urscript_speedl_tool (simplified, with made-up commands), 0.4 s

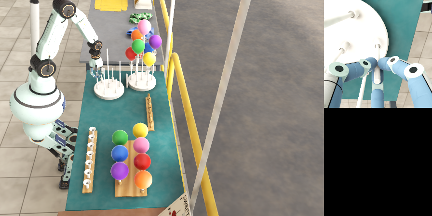R -354 1288 1816, 0 100 0, -94 0 35, 3, tips 0 -10 146, 7 4 146, -9 4 146. Base. Camera 1435, 5 65 76, 100 -8 0

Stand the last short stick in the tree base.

speedl(in_tool([0.001, 0.001, 0.046, 0.01, 0.02, 0.00]), a=5)
rq_move(255)
set_thumb([0.000, 0.000, 0.000])
set_index([0.000, 0.000, 0.000])
set_middle([0.000, 0.000, 0.000])
set_base([0.000, 0.000, 0.000])
